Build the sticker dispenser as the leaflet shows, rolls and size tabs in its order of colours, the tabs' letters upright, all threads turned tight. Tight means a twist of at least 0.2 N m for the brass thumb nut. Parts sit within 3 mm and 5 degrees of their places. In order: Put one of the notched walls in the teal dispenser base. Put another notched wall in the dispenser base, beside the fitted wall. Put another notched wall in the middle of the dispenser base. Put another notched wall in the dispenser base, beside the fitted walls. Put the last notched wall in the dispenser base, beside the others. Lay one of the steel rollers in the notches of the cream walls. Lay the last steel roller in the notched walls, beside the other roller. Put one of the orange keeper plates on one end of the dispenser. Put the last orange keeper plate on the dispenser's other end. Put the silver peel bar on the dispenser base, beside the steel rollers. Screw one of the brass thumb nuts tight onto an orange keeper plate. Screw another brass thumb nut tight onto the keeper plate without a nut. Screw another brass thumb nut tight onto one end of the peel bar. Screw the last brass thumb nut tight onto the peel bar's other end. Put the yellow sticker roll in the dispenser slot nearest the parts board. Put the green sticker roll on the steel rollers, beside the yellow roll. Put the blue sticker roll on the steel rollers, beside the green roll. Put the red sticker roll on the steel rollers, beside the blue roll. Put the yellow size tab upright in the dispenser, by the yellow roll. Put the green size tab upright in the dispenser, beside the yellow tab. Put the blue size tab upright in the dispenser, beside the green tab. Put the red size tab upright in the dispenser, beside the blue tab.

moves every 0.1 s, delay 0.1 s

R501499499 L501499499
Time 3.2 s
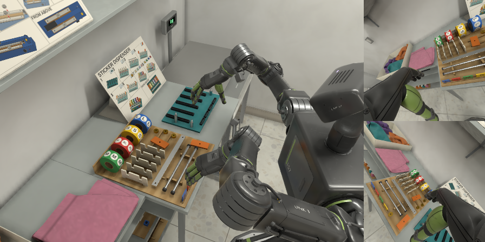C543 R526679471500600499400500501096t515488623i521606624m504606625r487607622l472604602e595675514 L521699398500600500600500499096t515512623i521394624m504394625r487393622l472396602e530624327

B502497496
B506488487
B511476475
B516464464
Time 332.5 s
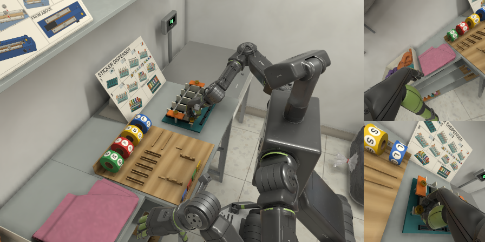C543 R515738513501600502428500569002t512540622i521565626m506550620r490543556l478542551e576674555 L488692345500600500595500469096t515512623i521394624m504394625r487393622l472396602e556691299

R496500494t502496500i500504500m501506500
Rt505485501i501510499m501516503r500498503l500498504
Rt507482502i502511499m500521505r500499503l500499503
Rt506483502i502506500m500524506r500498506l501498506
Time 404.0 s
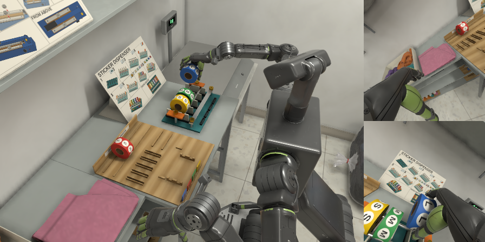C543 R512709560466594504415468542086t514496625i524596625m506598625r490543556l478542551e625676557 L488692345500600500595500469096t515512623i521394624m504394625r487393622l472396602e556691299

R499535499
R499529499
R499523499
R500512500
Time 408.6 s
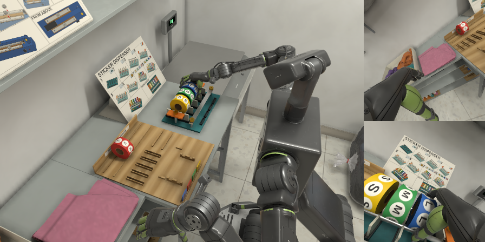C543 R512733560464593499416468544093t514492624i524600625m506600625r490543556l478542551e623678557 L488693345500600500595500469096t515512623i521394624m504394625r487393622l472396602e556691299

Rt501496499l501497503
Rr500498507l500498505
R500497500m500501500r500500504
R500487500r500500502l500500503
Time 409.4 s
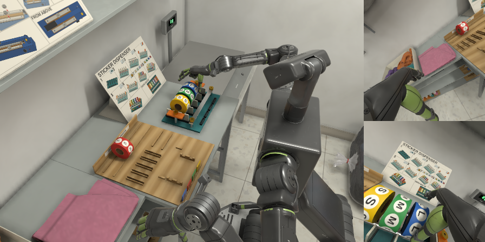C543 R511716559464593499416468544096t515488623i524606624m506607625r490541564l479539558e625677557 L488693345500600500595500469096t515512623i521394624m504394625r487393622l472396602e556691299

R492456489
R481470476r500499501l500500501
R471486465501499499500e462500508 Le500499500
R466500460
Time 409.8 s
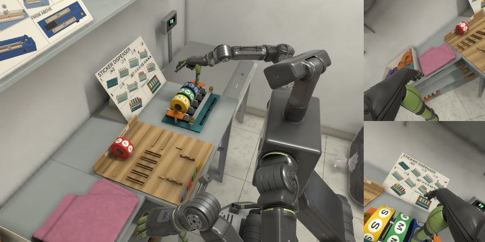C543 R504705550464593499416468544096t515488623i524606624m506607625r490540566l478539560e615677559 L488692345500600500595500469096t515512623i521394624m504394625r487393622l472396602e556691299

R465507459
R467513458
R467511458501500500500
R467511459e448504493
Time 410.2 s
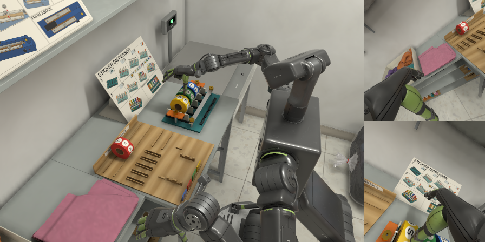C543 R488709532464593500416468543096t515488623i524606624m506607625r490540566l479539560e593679559 L488693345500600500595500469096t515512623i521394624m504394625r487393622l472396602e557691299

R467511459
R467510459501500500500
R467511459
R467511459e451506476
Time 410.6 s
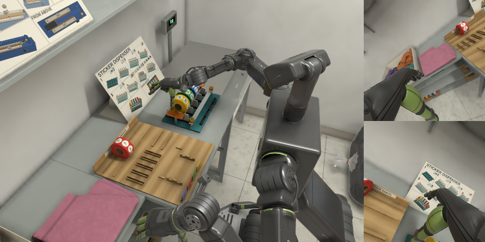C543 R471715511465594501416467543096t515488623i524606624m506607625r490540566l479539560e570682553 L488693345500600500595500469096t515512623i521394624m504394625r487393622l472396602e557691299

R468510459501500500500e454505473
R468510459e455504469
R468511460
R467510459501499500500
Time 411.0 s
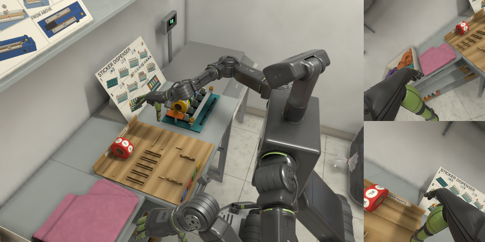C543 R458720495465594503416467542096t515488623i524606624m506607625r490540566l479539560e550684539 L488693345500600500595500469096t515512623i521394624m504394625r487393622l472396602e556691299

R468509459
R469510460e468505458
R469511461e471503456
R470514462501500501500
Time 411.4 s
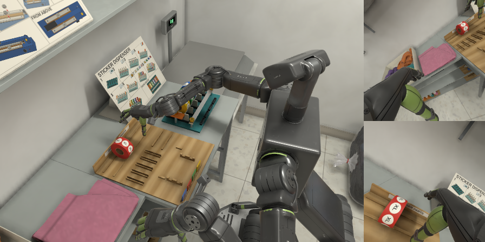C543 R441726475465594504415467541096t515488623i524606624m506607625r490540566l479539560e535686521 L488693345500600500595500469096t515512623i521394624m504394625r487393622l472396602e557690299

R473518466
R484519480
R496520494
R501513502
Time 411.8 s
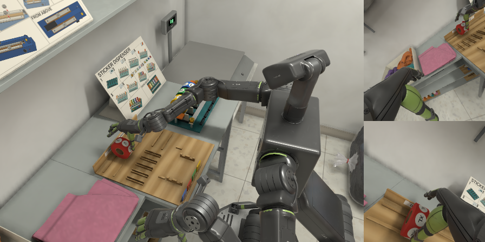C543 R435733467465593505415466541096t515488623i524606624m506607625r490540566l479539560e530691508 L488693344500600500595500469096t515512623i521394624m504394625r487393622l472396602e557690299

R501504503
hold
R501499500
hold
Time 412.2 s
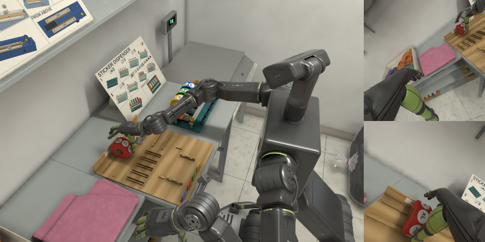C543 R435735467464593505415466541096t515488623i524606624m506607625r490540566l479539560e530692508 L488693345500600500595500469096t515512623i521394624m504394625r487393622l472396602e557691299

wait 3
R502498501
R502497502
hold
hold
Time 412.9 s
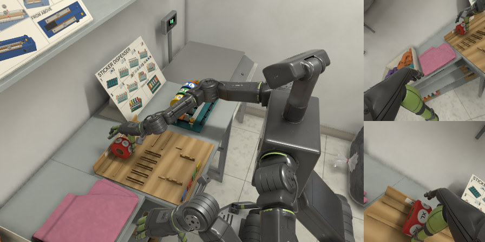C543 R435734467464593505415466541096t515488623i524606624m506607625r490540566l479539560e530692508 L488693345500600500595500469096t515512623i521394624m504394625r487393622l472396602e557691299

hold
R501507501500500499500
R501514501500501499500
R501515500e499505495
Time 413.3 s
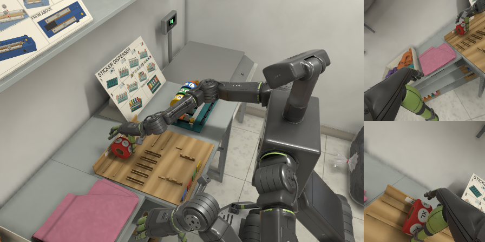C543 R435738468465594505415467541096t515488623i524606624m506607625r490540566l479539560e530693507 L488693345500600500595500469096t515512623i521394624m504394625r487393622l472396602e557691299

R501512500
R501506500
hold
hold
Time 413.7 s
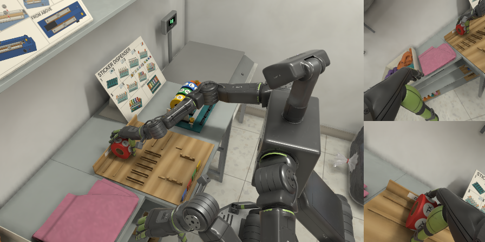C543 R435741467465594505415466541096t515488623i524606624m506607625r490540566l479539560e530695507 L488693345500600500595500469096t515512623i521394624m504394625r487393622l472396602e557691299

Rt500505501i500495501m500494500
Rt500512501i500488501m500488500
Rt500512501i500486501m500488500
Rt500513500i500488500m500488500
Rt501505501i500500501m500499500
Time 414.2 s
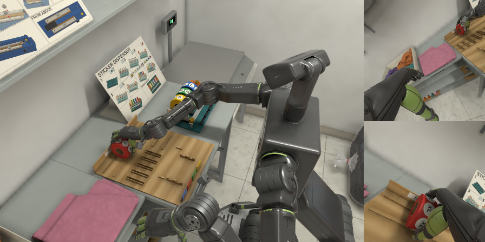C543 R435741467465594505415466541085t515496624i524596625m506597625r490540566l479539560e530695507 L488693345500600500595500469096t515512623i521394624m504394625r487393622l472396602e557691299

Rt500512502i499497501m500497500r500501498l500501498
Rt500519502i499492502m500493500r500500497l501500497
Rt501521502i499489501m500491500r500500497l501501497
R501496501m500490500r500500497l501501497
R501486501t501520501i500489501r500500497
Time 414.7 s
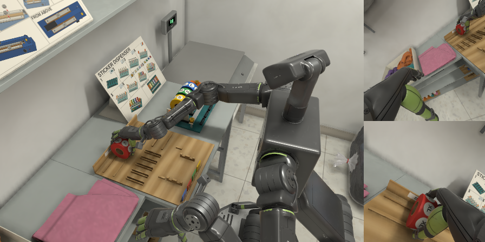C543 R435741467465594505415467541084t515497625i523596625m506597625r490540562l479540556e530694507 L488693345500600500595500469096t515512623i521394624m504394625r487393622l472396602e557691299

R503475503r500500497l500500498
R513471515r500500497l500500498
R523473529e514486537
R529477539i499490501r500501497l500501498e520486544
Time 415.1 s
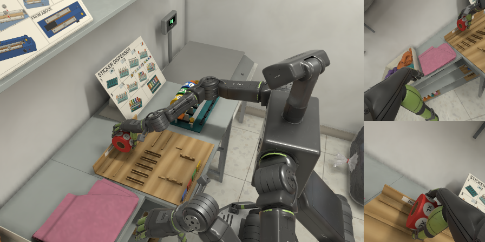C543 R440730473465594505415466541084t515497624i524596625m506597625r490540559l479540553e533689516 L488693344500600500595500469096t515512623i521394624m504394625r487393622l472396602e556691299

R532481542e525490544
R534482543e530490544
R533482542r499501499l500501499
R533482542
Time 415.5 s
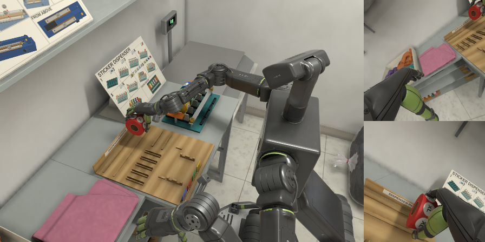C543 R454723492465594505415466542084t515497624i524596625m506597625r490541557l478541552e546685535 L488693345500600500595500469096t515512623i521394624m504394625r487393622l472396602e556691299

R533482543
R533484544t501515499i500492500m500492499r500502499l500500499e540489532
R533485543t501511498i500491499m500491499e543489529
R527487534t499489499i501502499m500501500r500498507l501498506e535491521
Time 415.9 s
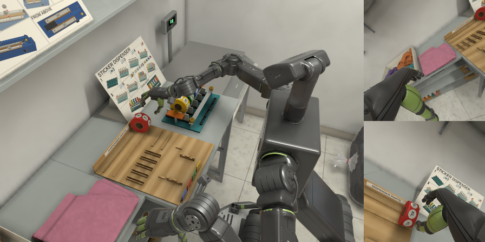C543 R470715512465594505416467542044t516523624i523581626m506582625r490543556l478542551e564681550 L488692345500600500595500469096t515512623i521394624m504394625r487393622l472396602e557690299

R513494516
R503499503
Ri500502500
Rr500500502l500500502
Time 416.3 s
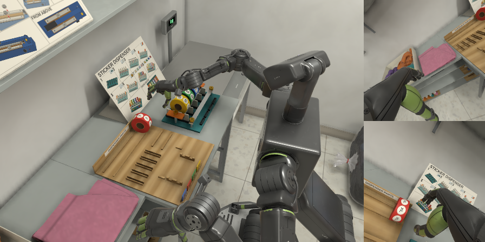C543 R472714514466594504415467542065t514507624i524587625m506587625r490540563l479540557e568680552 L488693345500600500595500469096t515512623i521394624m504394625r487393622l472396602e556691299

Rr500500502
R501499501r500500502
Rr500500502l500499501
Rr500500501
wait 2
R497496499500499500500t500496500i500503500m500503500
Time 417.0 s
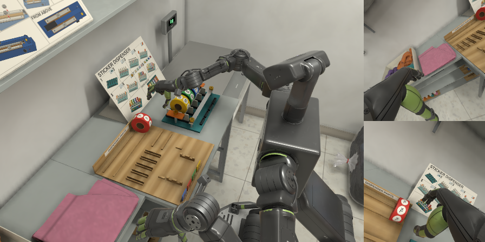C543 R472714514466594504415467542066t515507624i524587626m506588625r490540566l478539559e568680552 L488693345500600500595500469096t515512623i521394624m504394625r487393622l472396602e556691299

R494494498500498500500t500494500i500506500m500506500
R490501497500497501500
R487510496500496501500t500495500i500505500m500505500
R486515496500496500500t501495500i500504500m500504500
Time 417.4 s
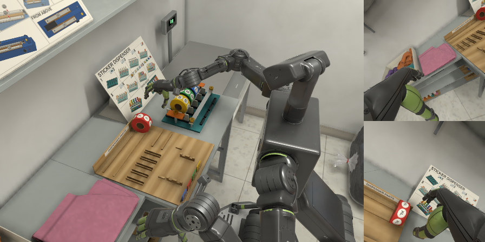C543 R467715512465594503414467538078t514501624i524594626m506594625r490540566l478539559e565681550 L488693345500600500595500469096t515512623i521394624m504394625r487393622l472396602e556691299

R486515497500496500500t501494500i500505500m500505500
R486514496500496501500i500504500m500504500
R486515496500496501500t500495500i500505500m500506500
R486515496500496500500t500496500
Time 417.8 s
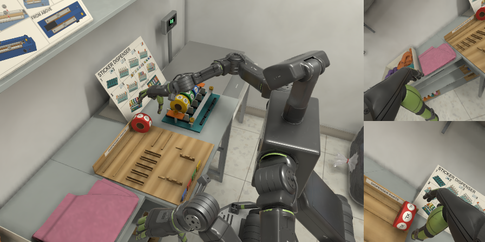C543 R461722510465594501411467532091t515494624i524600626m506599625r490540566l478539559e561684548 L488693345500600500595500469096t515512623i521394624m504394625r487393622l472396602e556691299

R486514496499496500500t500495499i500505499m500506500
R487515496499496501500t500496499i500504499m500505500
R487516496500496501500e492504494
R491517497e493506494
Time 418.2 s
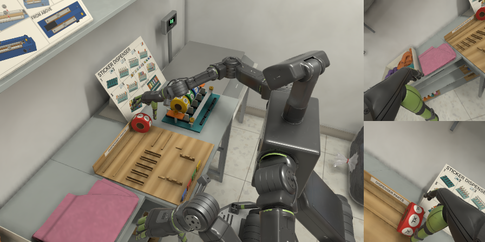C543 R455729509465594499410467527096t515489623i524605625m506606625r490540566l478539559e557687545 L488693345500600500595500469096t515512623i521394624m504394625r487393622l472396602e556691299

R495516499500499501500e496507496
R498510500e499507498
R500503501e499502499
hold
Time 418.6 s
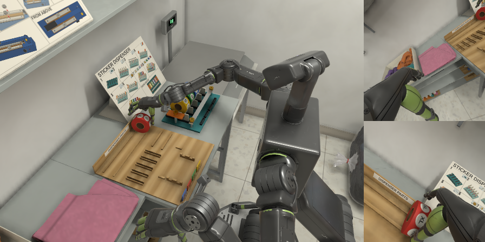C543 R452735508465594498409467526096t515488623i524605625m506606625r490540566l478539559e556689544 L488693345500600500595500469096t515512623i521394624m504394625r487393622l472396602e556691299

hold
hold
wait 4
R501507500
R501516500
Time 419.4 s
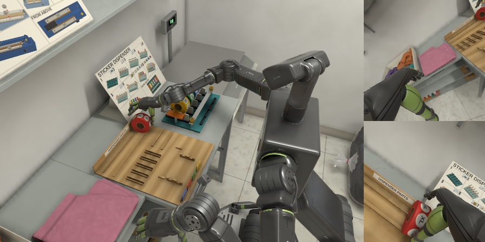C543 R452735508465594498409466526096t515488623i524605625m506606625r490540566l478539559e556690544 L488693345500600500595500469096t515512623i521394624m504394625r487393622l472396602e556691299

R501517500
R500513501
R500507501
hold
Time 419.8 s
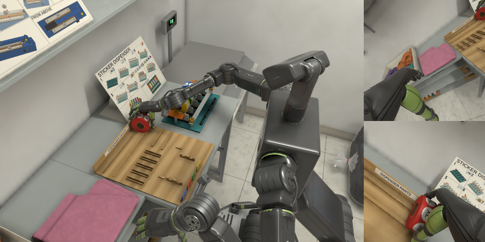C543 R452742508465594498409466526096t515488623i524605625m506606625r490540566l478539559e556693543 L488693345500600500595500469096t515512623i521394624m504394625r487393622l472396602e556691299

hold
Rt500505501i500494501m500494500
Rt500511501i500488501m500488500
Rt500515501i500490501m500488500
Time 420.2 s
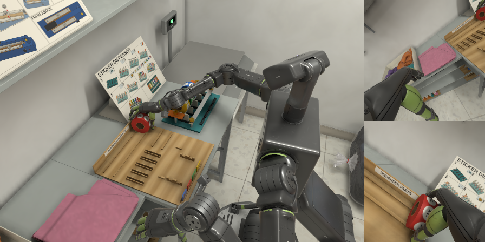C543 R452742508465594498409466526089t515494624i524597626m506598625r490540566l478539559e556693543 L488693345500600500595500469096t515512623i521394624m504394625r487393622l472396602e556691299

Rt500501501i500504499m500488500
Rt500505501i500503500m500499500
Rt500513502i499496501m500497500r500500498l501500498
Rt500524502i499490502m500494500r500500497
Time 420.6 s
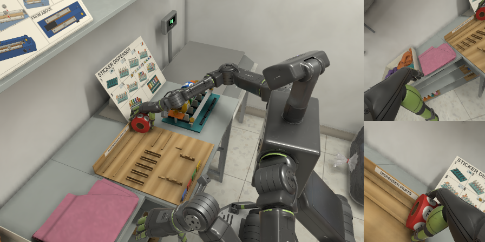C543 R452742508465594498409466526090t515494624i524601626m506596625r490540566l479539559e556693543 L488693345500600500595500469096t515512623i521394624m504394625r487393622l472396602e556691299

Rt500523502i499490502m500492500r500500497l501501497
Rm500493500r500500497
Rr500500497l501500498
Rr500500497l500500498
hold
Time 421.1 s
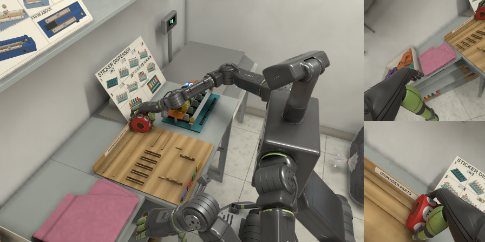C543 R452742508465594498409466526088t515495624i524601626m506595625r490540560l479540555e556693543 L488693345500600500595500469096t515512623i521394624m504394625r487393622l472396602e556691299

R502499501t501522502r500501497l500500498
R502495501
R502490501r500501497l500501498
R501486501
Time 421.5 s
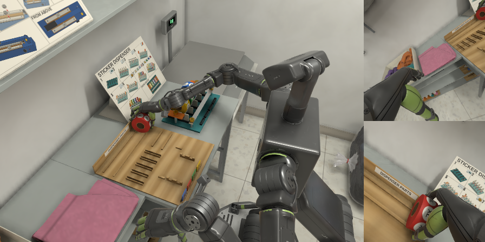C543 R453740508465594498409467525088t515495624i524600626m506595625r490541558l479540553e556693543 L488693345500600500595500469096t515512623i521394624m504394625r487393622l472396602e556691299

R501486501
R501490501r500501499l500501499
hold
hold
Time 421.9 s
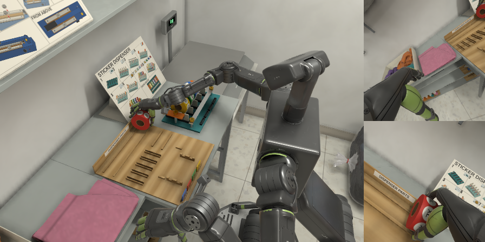C543 R452737508465594498409467526088t515495624i524600626m506595625r490542556l478541551e556691544 L488693345500600500595500469096t515512623i521394624m504394625r487393622l472396602e556691299

Rr499501499
R501498500
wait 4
Rt502525502i499490502m500492500r500501500
Rt502529501i499488502m500490500
Rt502530501i499487502
hold
hold
hold
R503497508500501500500
R505495515500503500500
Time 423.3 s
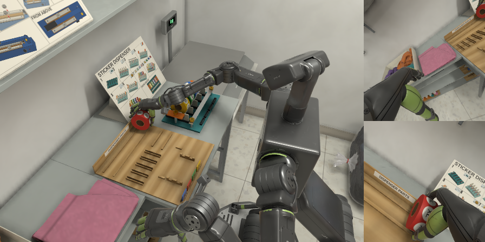C543 R453737509465594498409467526087t515495624i524600626m506594626r490543556l478542551e557691544 L488693345500600500595500469096t515512623i521394624m504394625r487393622l472396602e556691299

R506492522500505500500
R507491527500506500500
R509491532501507499500e512493509
R511491534501508499500e514491510
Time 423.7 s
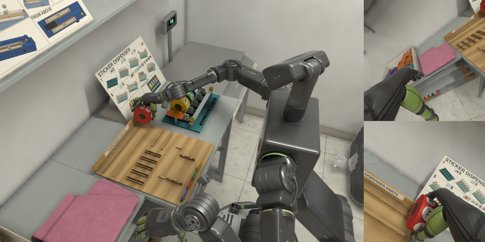C543 R456734520466594502412467534087t515495624i524600626m506594626r490543556l478542551e562689547 L488693345500600500595500469096t515512623i521394624m504394625r487393622l472396602e556691299

R512491536500506500500e517493511
R514492539500504500500e520493512
R516492539500503500500e522493512
R517492539e525493512
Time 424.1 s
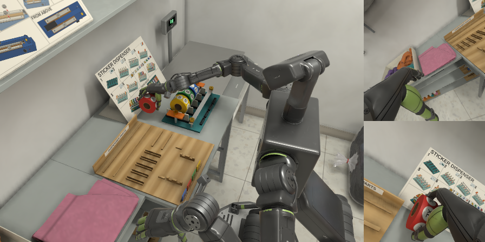C543 R461731537466594505415467540087t515495624i524600626m506594626r490543556l478542551e570686553 L488693345500600500595500469096t515512623i521394624m504394625r487393622l472396602e556691299

R518492538e526495511
R518493538e526493510
R518494538
R518493538
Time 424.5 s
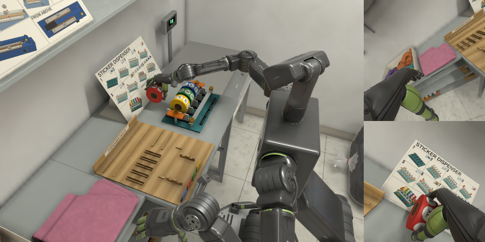C543 R469729554467594505414468540087t515495624i524600626m506594626r490543556l478542551e581683557 L488693345500600500595500469096t515512623i521394624m504394625r487393622l472396602e556691299

R518493539
R517493539
R517493538
R519492538
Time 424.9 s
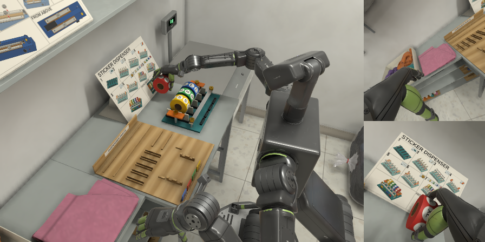C543 R478726573467594504414468540087t515495624i524600626m506594626r490543556l478542551e590682559 L488693345500600500595500469096t515512623i521394624m504394625r487393622l472396602e556691299

R523493534
R527493530e523493503
R534494519
R539495507
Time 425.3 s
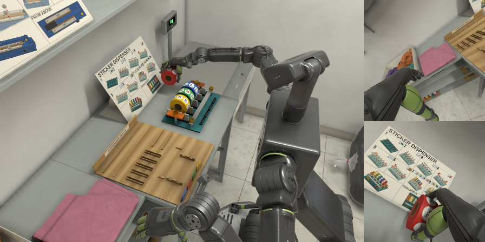C543 R491724584467594504414468540087t515495624i524600626m506594626r490543556l478542551e601679560 L488693345500600500595500469096t515512623i521394624m504394625r487393622l472396602e556691299

R539498495
R535498488
R532499485
R530500484
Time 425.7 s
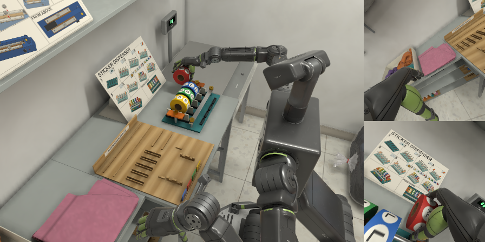C543 R505724580467594504414468541087t515495624i524600626m506594626r490543556l478542551e617679559 L488693345500600500595500469096t515512623i521394624m504394625r487393622l472396602e556691299

R529500485
R527500486500500500500
R519502489t503530501i500489502m499491499
R510505493
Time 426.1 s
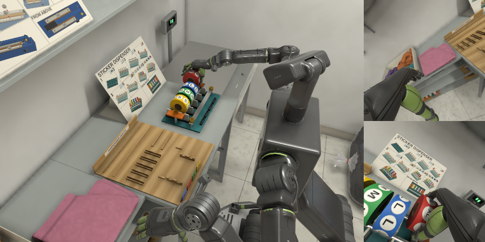C543 R516724574466594505415467541087t515495624i524600626m506594626r490543556l478542551e628677556 L488692345500600500595500469096t515512623i521394624m504394625r487393622l472396602e556691299

R503504497
hold
R499500500500500499500
R500499500
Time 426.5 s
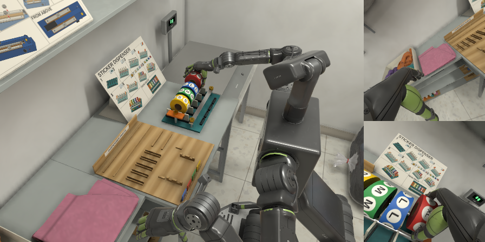C543 R517726573467594505414468541087t516495624i524600626m505594625r490543556l478542551e629677556 L488692345500600500595500469096t515512623i521394624m504394625r487393622l472396602e556691299

hold
hold
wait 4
R498502500499500501500
R497505501498499501500
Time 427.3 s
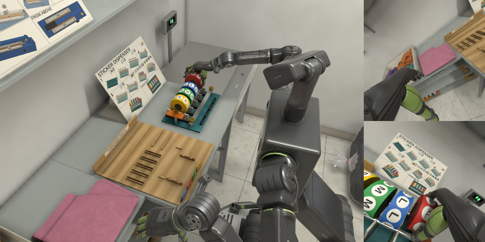C543 R517726573467594504415468541087t516495624i524600626m505594625r490543556l478542551e629677556 L488692345500600500595500469096t515512623i521394624m504394625r487393622l472396602e556691299

R498506501t501530501i499489502m500491500
R500505501
R500506500
R500507500
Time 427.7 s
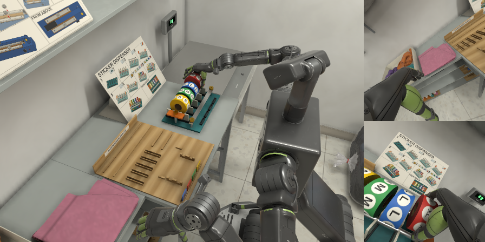C543 R517729573466594503414468541087t515495624i524600626m506594626r490543556l478542551e628678556 L488692345500600500595500469096t515512623i521394624m504394625r487393622l472396602e556691299

R500508499
R500508499
R499506500
R499504500
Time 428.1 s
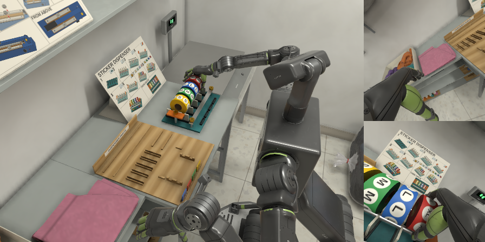C543 R517733574466594503414468541087t515495624i524600626m506594626r490543556l478542551e627678556 L488693345500600500595500469096t515512623i521394624m504394625r487393622l472396602e556691299

hold
R500500499499500500500
hold
hold
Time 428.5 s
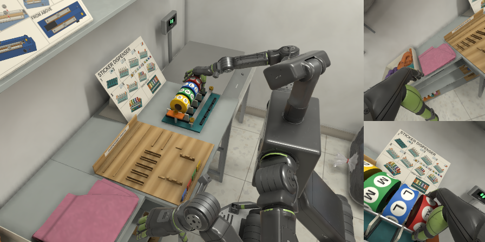C543 R517733573466594502414468541088t515494624i524600626m506595626r490543556l478542551e627678556 L488692345500600500595500469096t515512623i521394624m504394625r487393622l472396602e556691299

R499500500t501523502i499494502m501493500
Rt500508501i500497501m500498500
Rt500499500i500501500m500501500
Rt500497500i500502499m500503500
Rt500496499m500505500
Rt500495499i500503499m500511500r500498503l500499501
Rt500496499i500505498r500499503l501498505
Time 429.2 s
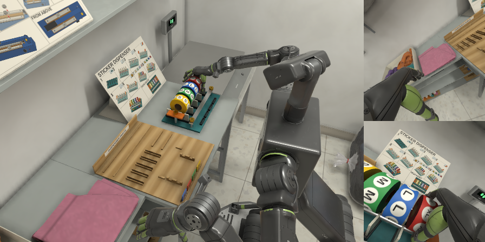C543 R517733573466594502414468541096t515489623i524600626m506601626r490543557l478541552e627678556 L488693345500600500595500469096t515512623i521394624m504394625r487393622l472396602e556691299

Ri500507498r500498507l500499504
R500500500t501500500r500500504l500499503
Rt500501501r500500502l500500502
Ri500502500r500500502
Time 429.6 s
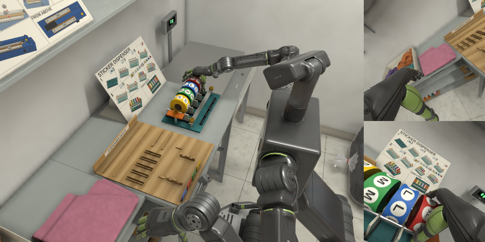C543 R517733573466594502414468541096t515487623i524606624m506607626r490541562l478540556e627678556 L488693345500600500595500469096t515512623i521394624m504394625r487393622l472396602e556691299

Rl501500502
R500497500r500500502
R500487501t500502501m501500500r500500502l501500502
R500475501
